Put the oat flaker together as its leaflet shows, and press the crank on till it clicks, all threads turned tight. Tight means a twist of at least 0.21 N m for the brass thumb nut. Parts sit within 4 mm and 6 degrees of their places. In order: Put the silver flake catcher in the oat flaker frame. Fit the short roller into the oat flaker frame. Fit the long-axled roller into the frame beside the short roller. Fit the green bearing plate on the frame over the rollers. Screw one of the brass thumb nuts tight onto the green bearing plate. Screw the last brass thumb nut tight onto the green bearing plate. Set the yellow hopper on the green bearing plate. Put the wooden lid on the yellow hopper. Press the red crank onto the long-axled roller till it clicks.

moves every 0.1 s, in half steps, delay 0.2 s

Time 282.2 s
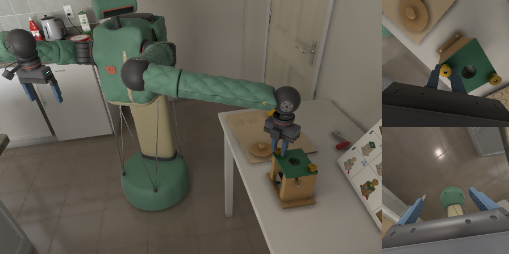C536 R354621469500600500403500525110e249586538 L564672436500600500570500429025e444599472

L497496505501554502513
L497496505501526502500
hold
hold
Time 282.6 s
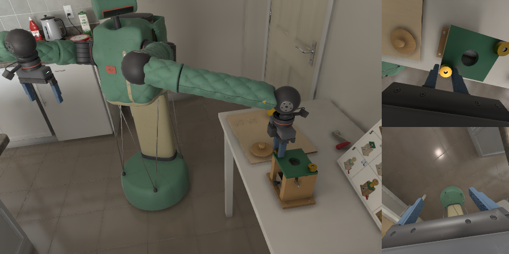C536 R354621469500600500403500525110e250586538 L564672436500600500513500401038e445594473

L498496501500498500500
L500496503500464500500
L500496503502420499500
L498496501502392499500
L498494501499386498500
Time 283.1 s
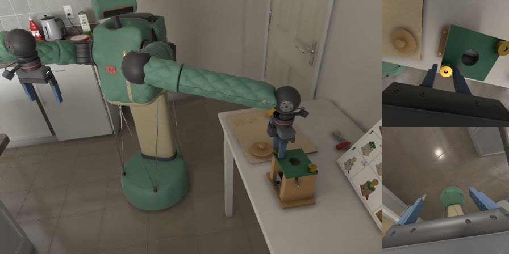C536 R354621469500600500403500525110e250586538 L563672436500600500515500401038e445594473

L498496504499388498500
L498494504500390500500
L498496504500388500500
L500496503499390498500
